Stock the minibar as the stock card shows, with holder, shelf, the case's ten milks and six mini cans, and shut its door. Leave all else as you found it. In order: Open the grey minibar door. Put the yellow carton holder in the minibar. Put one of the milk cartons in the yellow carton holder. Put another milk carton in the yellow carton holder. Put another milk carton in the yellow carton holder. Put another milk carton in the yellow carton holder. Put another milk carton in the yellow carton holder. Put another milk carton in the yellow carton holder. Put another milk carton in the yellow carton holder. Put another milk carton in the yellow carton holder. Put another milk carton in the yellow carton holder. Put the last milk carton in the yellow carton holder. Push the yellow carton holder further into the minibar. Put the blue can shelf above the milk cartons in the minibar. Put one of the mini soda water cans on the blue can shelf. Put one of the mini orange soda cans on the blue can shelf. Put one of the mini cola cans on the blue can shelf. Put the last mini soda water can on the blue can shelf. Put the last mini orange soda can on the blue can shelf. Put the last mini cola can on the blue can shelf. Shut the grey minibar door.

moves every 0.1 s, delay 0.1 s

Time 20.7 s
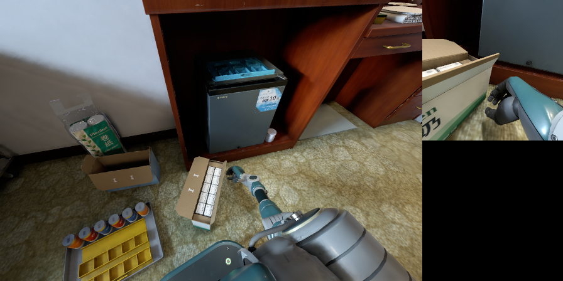C549 R526722368453588513494483598012t515533624i521561625m504560625r488561622l472563609e551636274 E472548

R484502503
R484501502
R484500500
R479499499
R475500499i501502501
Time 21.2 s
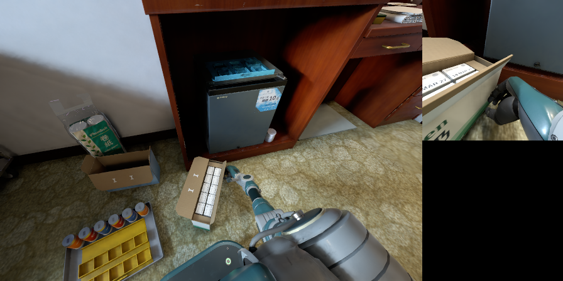C549 R519723370455588513495483598011t515533624i520559624m504560625r488561622l472563609e546636276 E472548

R475499499
R476499498
R476499498i502500501
R475499498
R475499498i502498500
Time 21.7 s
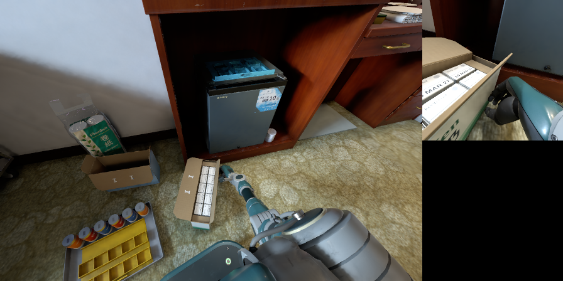C549 R509723371455588513495482598013t515533624i520562626m504560625r488561622l472563609e542637276 E472548

R477499498500499501500
R483499497i502496499
Ri502497499
hold
Ri501497499
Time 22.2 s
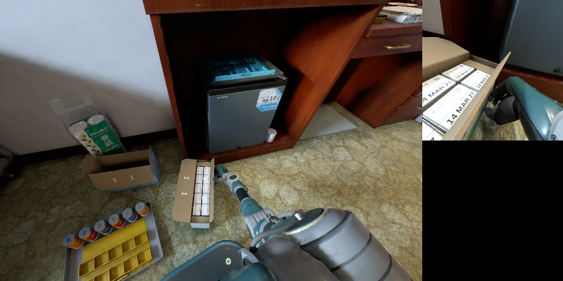C549 R502723371455588514495482598012t515533624i521561626m504560625r488561622l472563609e538637276 E472548

R494499498
R492499497
R489499497
R487499496
R488499496
R491499496i501497499
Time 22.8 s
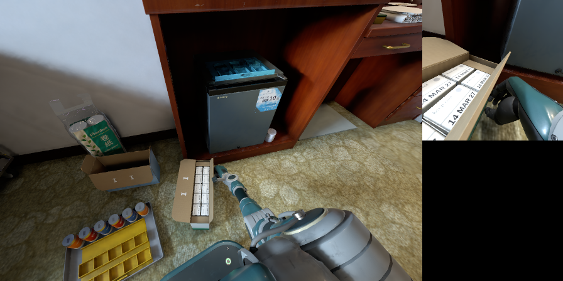C549 R501723371455588514495482598012t515533624i521561626m504560625r488561622l472563609e538637276 E472548

hold
hold
hold
R506493494
R519487491
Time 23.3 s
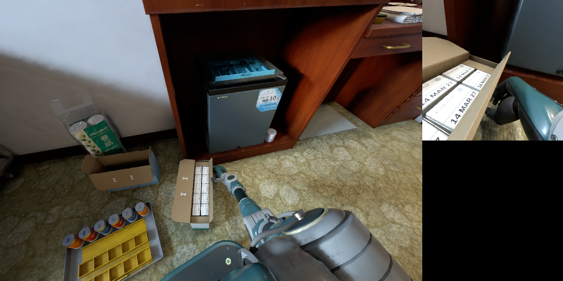C549 R500723370454588514495482598012t515533624i521560625m504560625r488561622l472563609e537637276 E472548

R529482491i500499500
R530478491i499502500
R527468492i499502501
R523457494
R521446495
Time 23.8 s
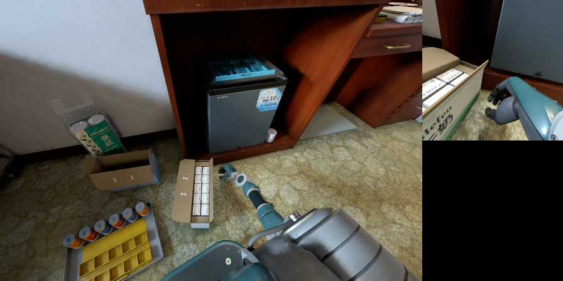C549 R514710366454588513494482598012t515533624i521560625m504560625r488561622l472563609e554637266 E472548

R522439496
R521436497e521494482
R519436497e520493488
R516435497500499498500e519492494
R512434499500498496500e518492502
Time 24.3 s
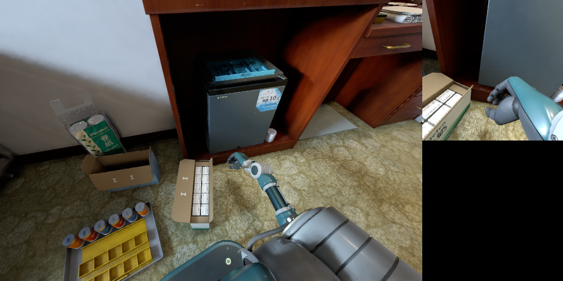C549 R526677364455588513495482598012t515533625i521560626m504560625r488561622l472563609e566634254 E472548

R507433501500498493500e516491511
R504432501500497491500e516490519
R502432502501497491500e517487526
R502432502501497491500
R502432503501498491500
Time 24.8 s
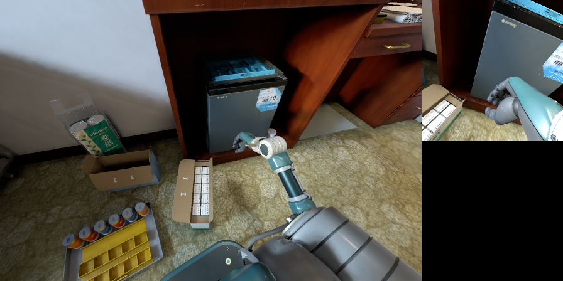C549 R529641364468594513489483598012t515533624i521560626m504560625r488561622l472563609e575629260 E472548

R502432502500498491500
R502432502500497491500
R503432502501497491500
R502433502501498491500
R502433502500498491500
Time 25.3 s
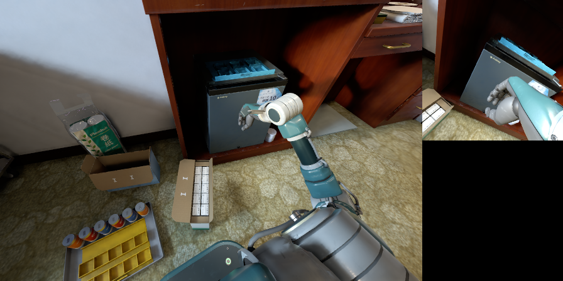C549 R532604366483598513482484597012t515533624i521560626m504560625r488561622l472563609e584614283 E472548

R502432502500498490500
R503437501501498491500
R502460500501499495500
hold
hold
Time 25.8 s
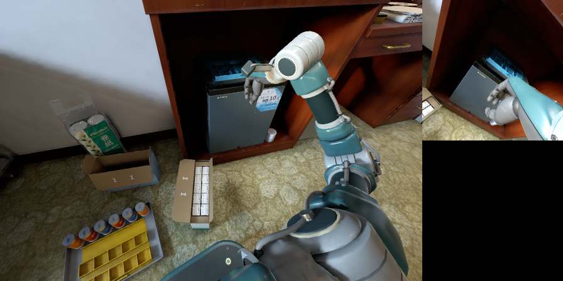C549 R533576366497599514477486596012t515533625i521560626m504560625r488561622l472563609e590588303 E472548

R500500500
Ri500501500
Rt514506499i500509501m500505502r500501500
Rt538521491i502543498m499528506r499515503l499505500
R499499499t548538477i504564487m499559500r497539501l493522499
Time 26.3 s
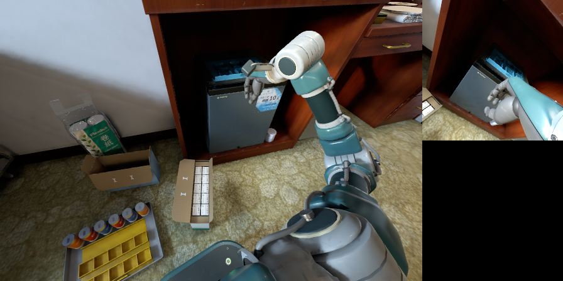C549 R533576367497599514477486596013t522536624i521565626m504563626r487562622l472563609e590588303 E472548

Rt537551462i505566475m500580480r496565489l488541491
Rt506554456i504545473m501560477r496568473l490547483
Rt490537469i502522481l492537478
Rt491516487i500505494m501509492r500513490l498515490
Rt495501501i500495504m500496502r500499500l499506495
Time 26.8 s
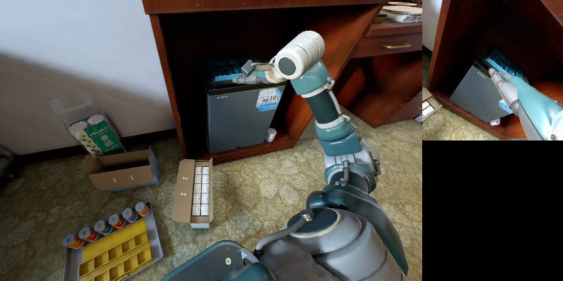C549 R533576367497599514477486596028t560602575i527642599m504647609r482642601l459616592e590588303 E472548

Rt498491511i502490509m500450519r501474517l501492506
Rt489485516i502480514m501403498r505423511l507457514
Rt480481516i503481512m501404458r507401473l517424492
Rt478484509i502486508m500441442r506426441l517431462
Rt484491503i501495502l517463454
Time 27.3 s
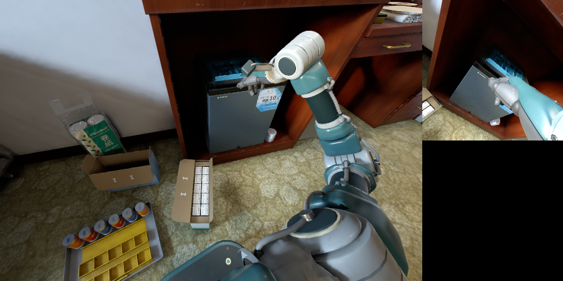C549 R533576367497599514477486596000t544586593i529615620m505545594r489548601l464554598e590588303 E472548

Rt494495501i500499500l508493471
Ri500501499m501500493l500499490
R499500502t500498501m501501495r500500498l500500496
R494506518t500499500i500503498l500500498
R489512535i500503498l500500498
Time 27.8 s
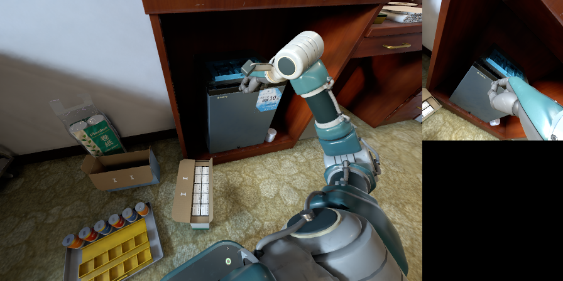C549 R533576368497599514477486596000t533578595i528607624m506540565r490538559l478536557e590588303 E472548

R486515542t499500500
R486514542
R488513539501501500500l500501499
R490512534
R492511527
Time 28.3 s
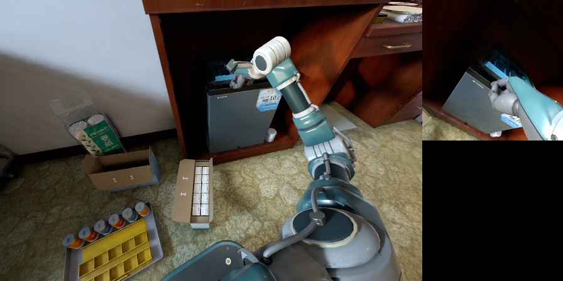C549 R527584390497599513478487597000t532578595i528607624m506540564r490538558l478537555e580589311 E472548

R494510520
R496510514
R497511508
R498514504
R500515499
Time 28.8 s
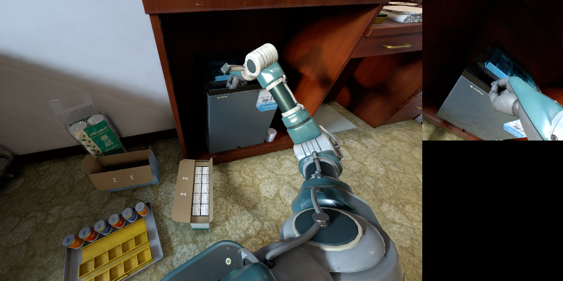C549 R524591399497599513478486597000t532578595i528607624m506540564r490538558l478537555e575591315 E472548

R503509489i501503498
R506504478i501502498
R508503470499501500500i501499499
R511503465i500489503
R514502461498501499500i500488503
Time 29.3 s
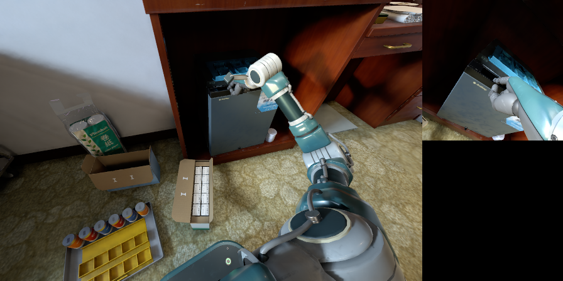C549 R527593390496599515479484597000t532578595i529617619m506540564r490538558l478537555e581593309 E472548

R517503461498501499500i500494500e526502473
R522502457499502500500i500499498e525506467
R529500453499502500500i499498499e521514462
R534498453499502499500i499499499e513522460
R538499456499502499500
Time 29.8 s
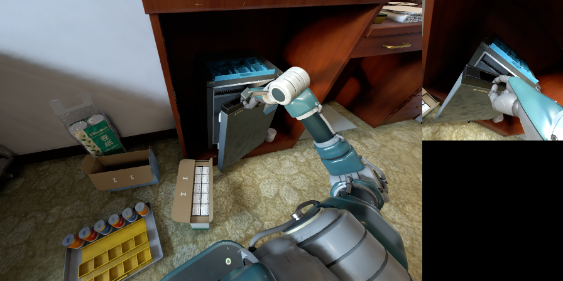C549 R539594368497599515482485597000t532578595i529608620m506540564r490538558l478537555e594596292 E472548

R542499459499502499500i500500501
R545499463499502499500i500500501
R548499468499502499500i500498502
R551500472499502499500
R553500477499503500500i499497502
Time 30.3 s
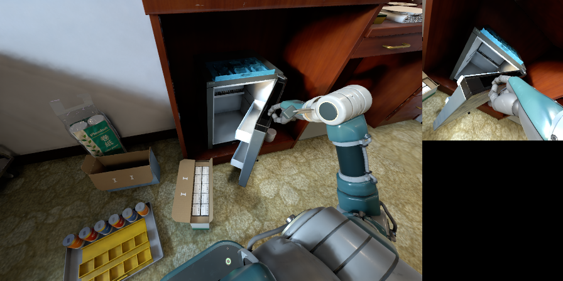C549 R563594348498599515486485598000t532578595i529609620m506540564r490538558l478537555e593611271 E472548

R555500481i499498501e506502471
R556500487499502499500i499498501e510496474
R557500492500503499500i499497502e507496484
R558500497500503499500t502499501i497497502
R558500501500503499500t502498501i497497502
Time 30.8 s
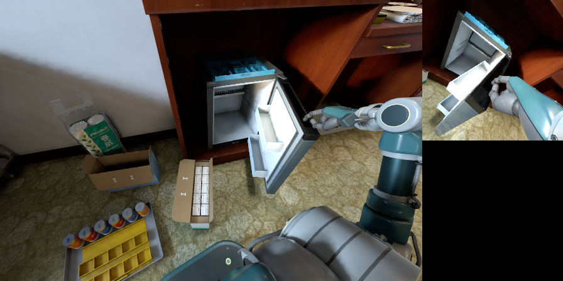C549 R593594340498599514491485598000t532579593i530609621m506540564r490538558l478537555e595612259 E472548

R557500507500503499500i498500501
R555500512500503499500i498501500
R549500515500503499500t500499501
R542500516500503499500i498501500
R536500517t500499502i499501500
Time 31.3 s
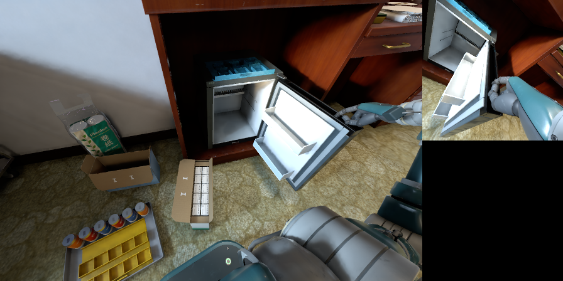C549 R623594345498599514495486599000t533578593i528609622m506540564r490538558l478537555e600606261 E472548

R532501517500502499500
R526501516t500498502i499499500
R521498513500502499500
R512487508t500498502i499500499
R503474503i500502499
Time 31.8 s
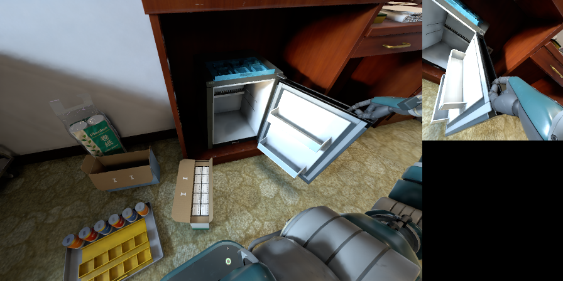C549 R638593353499599513497487599000t533577595i528608622m506540564r490538558l478537555e604597268 E472548

R499467500t500501500
R499470499t500501499i501501500
R499481500
R499493500
hold
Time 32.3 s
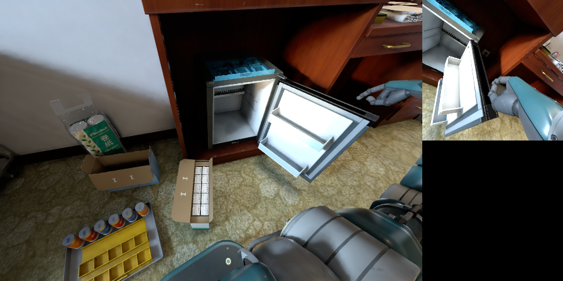C549 R638580353499599514497486599000t533578595i528610621m506540564r490538558l478537555e606589273 E472548

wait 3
R499499499
hold
R499499499
hold
hold
Rt500499502
Rt499485515i498499501m499498511r500498504l500500501
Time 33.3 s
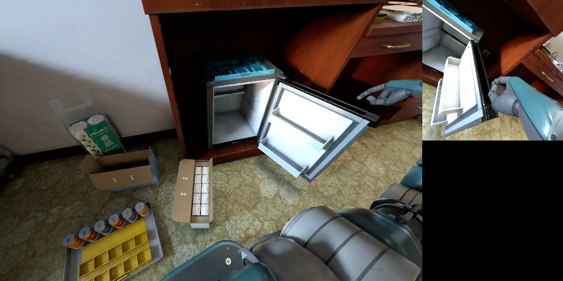C549 R638580353499599514497486599000t533578595i528610621m506540564r490538558l478537555e606589273 E472548

Rt493453531i495497502m499510540r499499529l502496513
Rt488426528i493496502m499541557r498526557l500505539
Rt486427515i495496502m499565548r497563558l496539552
Rt487450500i497498501m499557523r498565535l492570534
Rt492475496l496558511
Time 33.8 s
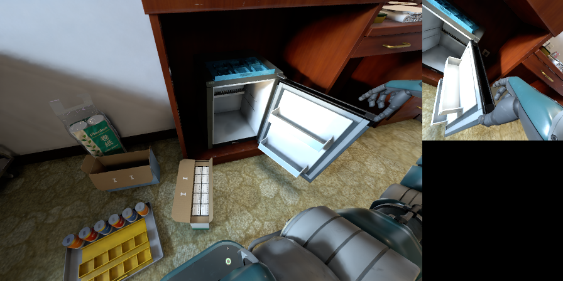C549 R638580353499599514497486599078t521503627i522607624m504586625r488574622l478554604e606589273 E472548

Rm500511499r500518498l497529496
Rr500509498l500509496
Rr500506499l499506497
Rm500501500
R487497498500504500500t500506501i500493501m500495500r500495500l499498501
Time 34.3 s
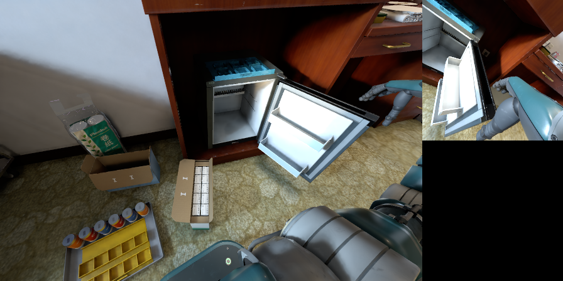C549 R638580353499599514497486599096t515488623i521606624m504606625r487606622l472602604e606589273 E472548

R461493495498512501500r500495500l500498501e498511490
R444490492497519501500t500509501i500492501m500491500r500491500l500495502
R442491492497521501500t500507500i500494500m500495500r500495500l500496502
R447497493497521502500t500510500i500490500m500492500r500492500l500495502
R452506493497520502500t500506500i500495500m500490500r500490500l500495502
